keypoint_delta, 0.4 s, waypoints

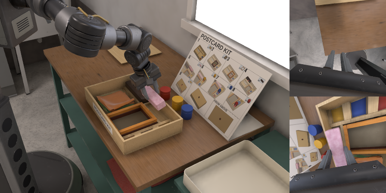R 25 718 1010, 26 95 15, -83 30 -47, 39. L -523 636 1586, 26 97 4, 16 0 -99, 20. Base. Camera 842, 0 59 81, 100 0 0

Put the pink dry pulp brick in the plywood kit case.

R507520504488505492510497505 L500501501501499500501499500 B500500500
